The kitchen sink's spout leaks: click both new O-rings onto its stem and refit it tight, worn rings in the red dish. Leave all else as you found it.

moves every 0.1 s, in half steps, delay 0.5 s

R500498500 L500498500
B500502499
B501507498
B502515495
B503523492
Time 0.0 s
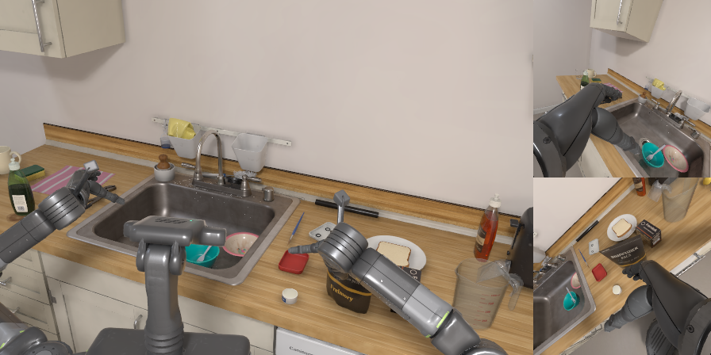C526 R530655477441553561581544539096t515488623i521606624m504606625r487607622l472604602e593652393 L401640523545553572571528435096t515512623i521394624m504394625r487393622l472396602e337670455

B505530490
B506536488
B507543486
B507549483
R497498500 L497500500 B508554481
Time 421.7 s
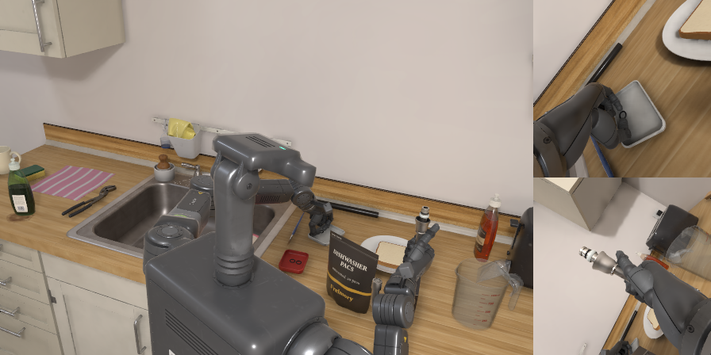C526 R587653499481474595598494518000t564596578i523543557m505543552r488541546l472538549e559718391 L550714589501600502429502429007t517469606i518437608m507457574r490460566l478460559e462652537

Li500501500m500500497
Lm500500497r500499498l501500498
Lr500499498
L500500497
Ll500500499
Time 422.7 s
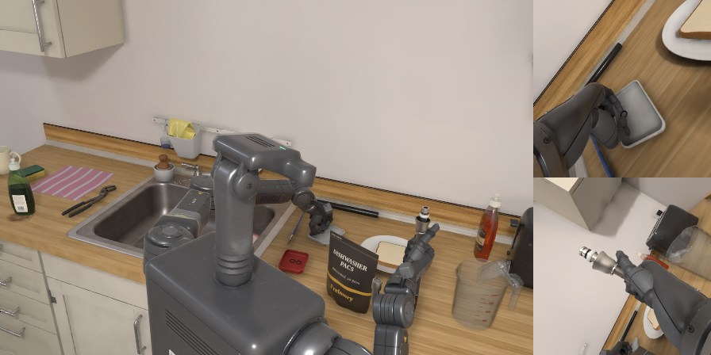C526 R587653499481474595598494518000t564596578i523543557m505543552r488541546l472538549e559718391 L550714589501600502429502429002t517466606i518442607m507457570r490459562l479460556e462652537

L500494497
L500494497
L500492497m500500501r500500501l500500501
L499490499
L500490497
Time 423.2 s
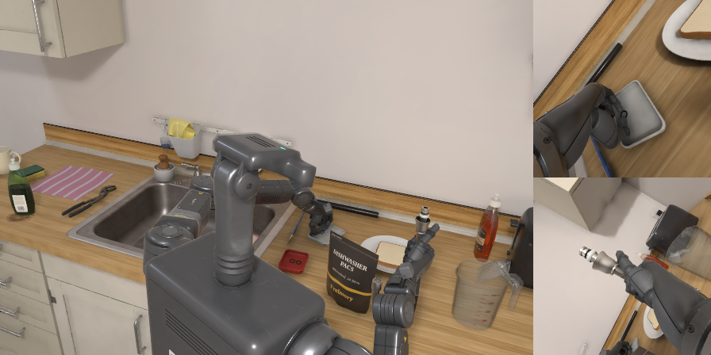C526 R587653499481474595598494518000t564596578i523543557m505543552r488541546l472538549e559718391 L550714589502600502429502429001t517466605i518442607m507457569r490459562l479460556e462652537

L500490497
L500490497
L500488497
L500488497t500500501
L500490497
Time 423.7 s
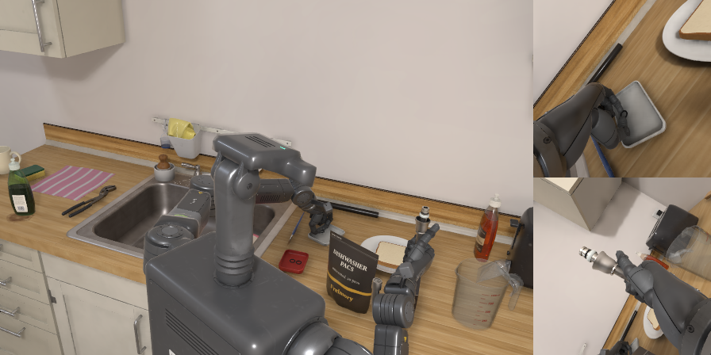C526 R587653499481474595598494518000t564596578i523543557m505543552r488541546l472538549e559718391 L550713589501600502429502429001t517466605i518442607m507457570r490459562l478460556e462652537

hold
Lt500499500
Li500501500
hold
L500500497
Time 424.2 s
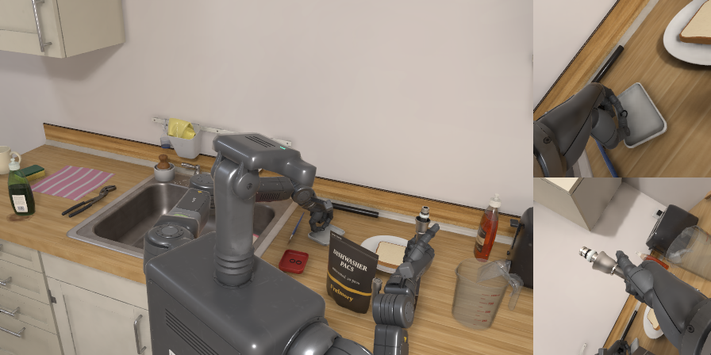C526 R587653499481474595598494518000t564596578i523543557m505543552r488541546l472538549e559718391 L550711589501600502429502429002t517466606i518442607m507457570r490459563l478460557e462651537

L500506497
L499508496
L499508496
L500504497
L500502497
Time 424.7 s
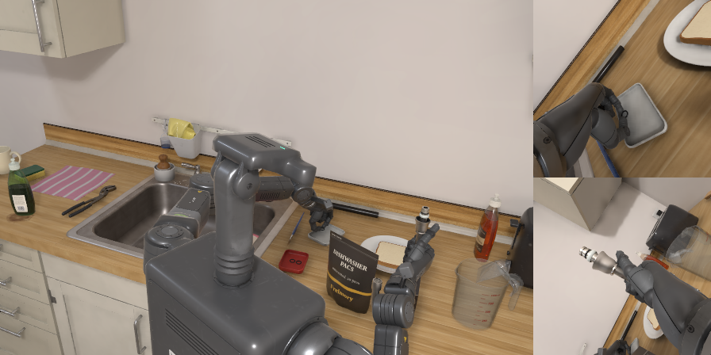C526 R587653499481474595598494518000t564596578i523543557m505543552r488541546l472538549e559718391 L550711589501600502429502429002t517466607i518442607m507457570r490459563l478460557e462651537

hold
hold
hold
hold
hold
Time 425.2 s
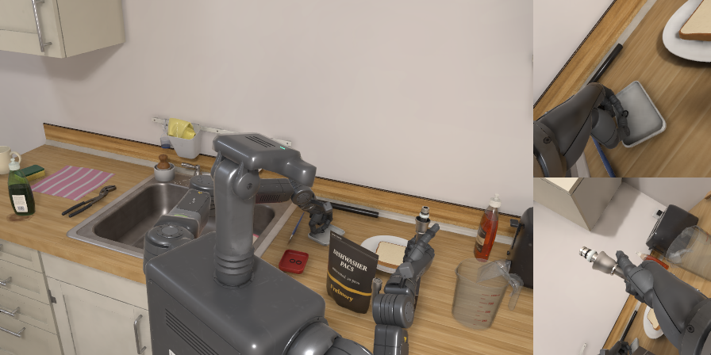C526 R587653499481474595598494518000t564596578i523543557m505543552r488541546l472538549e559718391 L549713589501600501429502429001t517466607i518442607m507457570r490459563l478460557e462652537

hold
hold
Lm500500501r500500501
L500496497t501501499i500498500m499500502r500500502l500500501
Lt500503500i499495500l501501502
Lt500504500i499495500m500500502r500500502l501501503
Lm500500502l500500502
L500496497r500501501
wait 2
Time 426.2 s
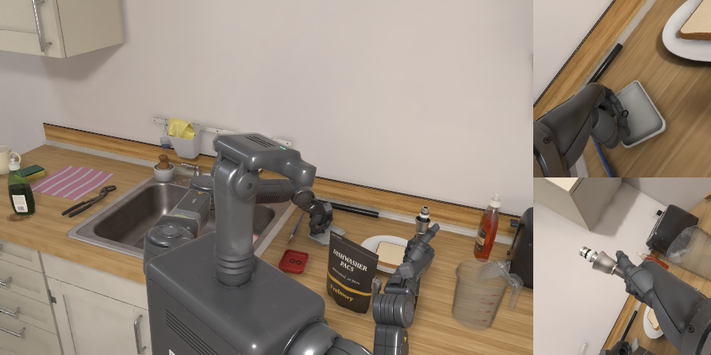C526 R587653499481474595598494518000t564596578i523543557m505543552r488541546l472538549e559718391 L549713589501600502429502429001t517466606i518442607m507457571r490459563l478460557e462652537

hold
L503496494
L504496493
L506498492
hold
L501498496
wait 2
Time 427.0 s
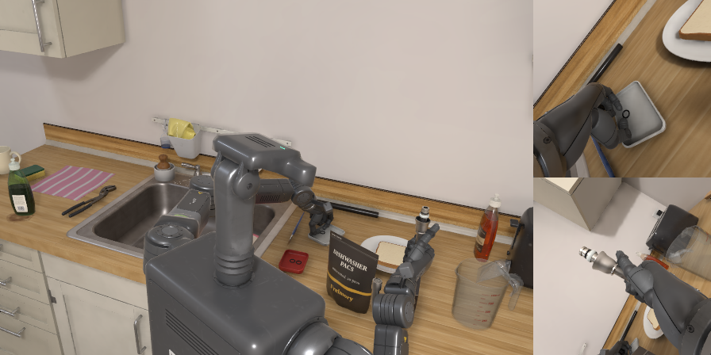C526 R587653499481474595598494518000t564596578i523543557m505543552r488541546l472538549e559718391 L550713589501600502429502429008t517470606i518437608m506457574r490460566l478461560e462652537

L500496494
L503498492
L503498492
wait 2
L500498497
hold
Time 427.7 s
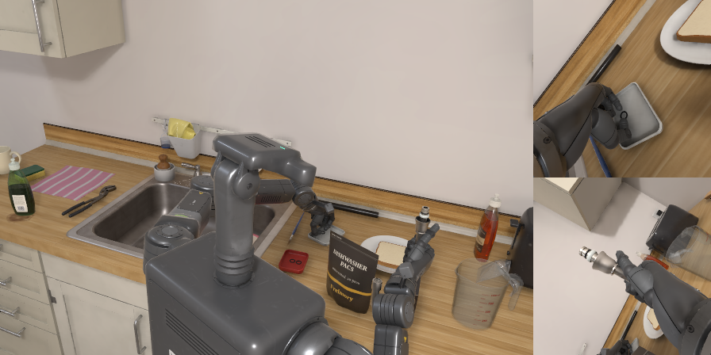C526 R587653499481474595598494518000t564596578i523543557m505543552r488541546l472538549e559718391 L551713588501600502429502429008t517470606i518437608m506457574r490460566l478461560e462652537

hold
L499498499
L496498499
hold
L499496499
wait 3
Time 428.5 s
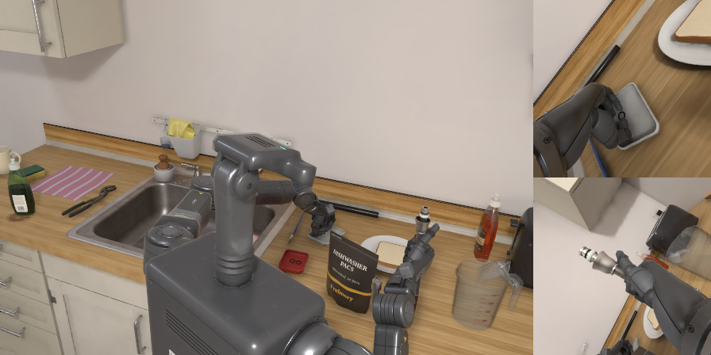C526 R587653499481474595598494518000t564596578i523543557m505543552r488541546l472538549e559718391 L551714587501600502429502429008t517470606i518437608m506457574r490460566l478461560e462652537

L499498499
hold
hold
hold
hold
hold
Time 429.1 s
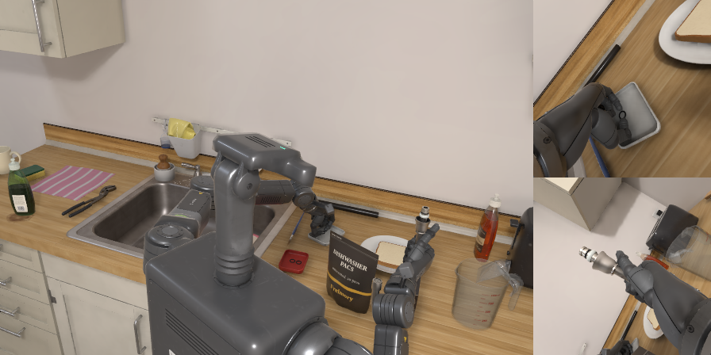C526 R587653499481474595598494518000t564596578i523543557m505543552r488541546l472538549e559718391 L551714588501600502429502429008t517470606i518437607m506457574r490460566l478461560e462652537

Lt500498500i500502500
L501498496t500499500i500501500l501500499
Lt500499500m500500498r500499498
Lt500499500i500501500l500500498
Lm500500498
Lr500500499
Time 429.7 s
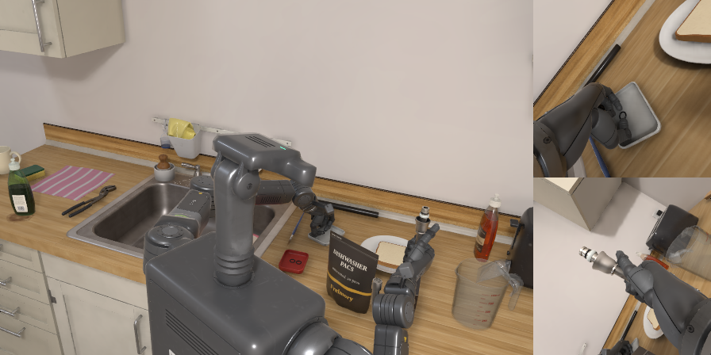C526 R587653499481474595598494518000t564596578i523543557m505543552r488541546l472538549e559718391 L550714588501600502429502429007t517469606i518437607m506457574r490460566l478461560e462652537

Lt500499500i500501500l500500499
Lm500500499
hold
hold
Li500501500
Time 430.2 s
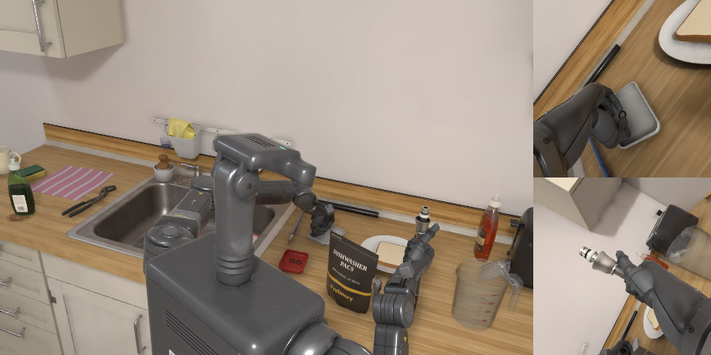C526 R587653499481474595598494518000t564596578i523543557m505543552r488541546l472538549e559718391 L551714588501600502429502429005t517468606i518439607m506457572r490459564l479461558e462652537

hold
L500496497t500499500
hold
hold
L500494497
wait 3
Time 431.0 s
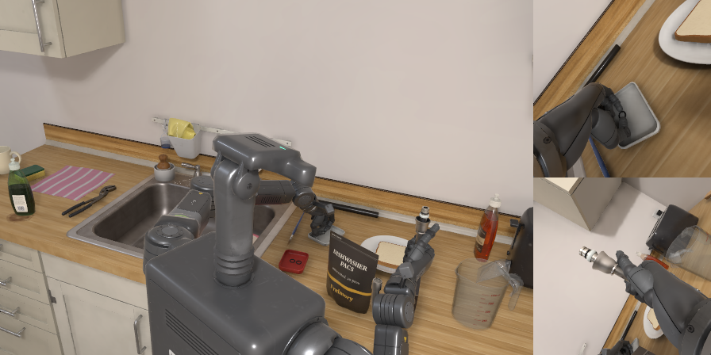C526 R587653499481474595598494518000t564596578i523543557m505543552r488541546l472538549e559718391 L551714588501600502429502429004t517467606i518439608m506457570r491459563l478461557e462652537

L500494497
L500492497
L500488497
L500488497
L500486497
L500488497
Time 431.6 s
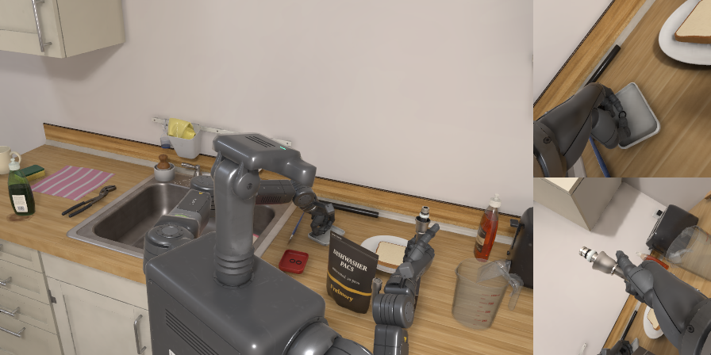C526 R587653499481474595598494518000t564596578i523543557m505543552r488541546l472538549e559718391 L551713588501600502429502429003t517467606i518439608m506457570r491459563l478461557e462652537

L500490497
hold
hold
hold
L500490497
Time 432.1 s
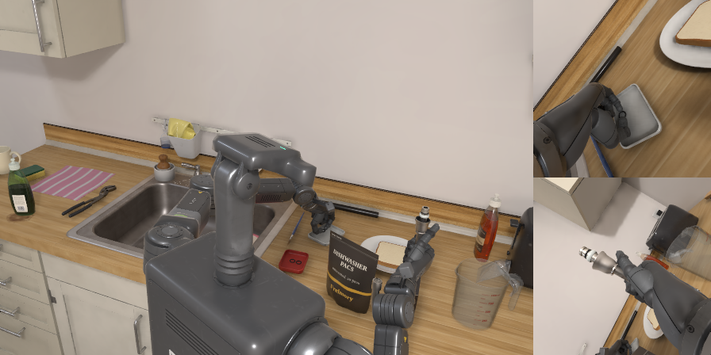C526 R587653499481474595598494518000t564596578i523543557m505543552r488541546l472538549e559718391 L551711588501600502429502429003t517467606i518439608m506457570r491459563l478461557e462651537

L500480497
L500464497500502500500
L500452497500504500500e497474503
L500440497500504500500
L499434496499504501500
L501430493499506501500
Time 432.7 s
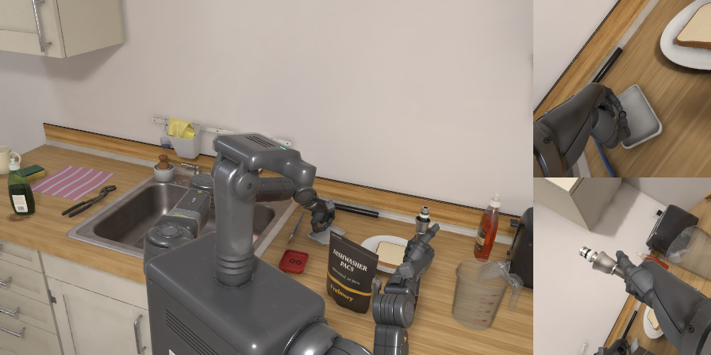C526 R587653499481474595598494518000t564596578i523543557m505543552r488541546l472538549e559718391 L551710588501600502429502429003t517467606i518439608m506457570r491459563l478461557e462651537

L504428487500506500500
L509426475500508500500
L515424461500512500500
L520422447500514500500
L525420437497516500500e506464497
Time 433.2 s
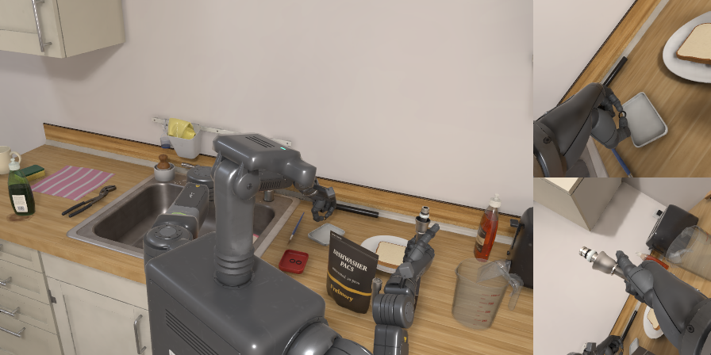C526 R587653499481474595598494518000t564596578i523543557m505543552r488541546l472538549e559718391 L551698587501600501427502431003t517467606i518439608m506457570r491459563l478461557e461645537

L526420435497516500500e510460496
L528420434497516500500
L526420432500516500500
L525420434500516500500
L525420434499516499500
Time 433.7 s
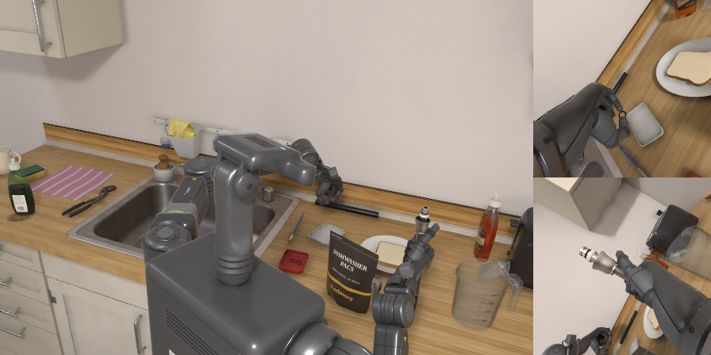C526 R587653499481474595598494518000t564596578i523543557m505543552r488541546l472538549e559718391 L553681582501600501422501437003t517467606i518439608m506457570r491459563l478461557e460638537

L526420432497516500500
L526422435497516500500
L526420435497516500500e531458483
L525420434499516499500e533456482
L526420432500516500500e534456478
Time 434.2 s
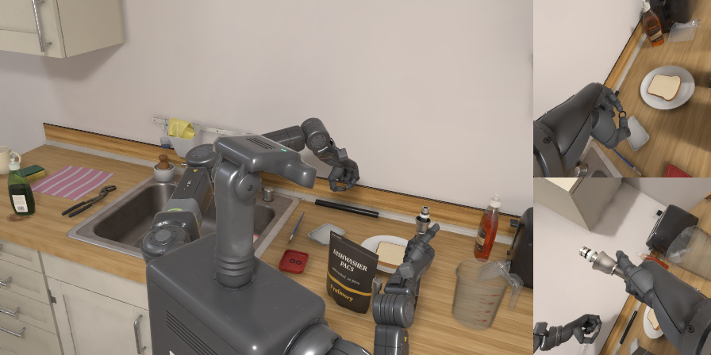C526 R588653499481474595598494518000t564596578i523543557m505543552r488541546l472538549e559719392 L560661565501600500414501449003t517467606i518439608m506457570r491459563l478461557e464629536

L525432431499516501500
L528440425497520500500
L532456418497524497500
L535470413499528499500
L536480409497532500500
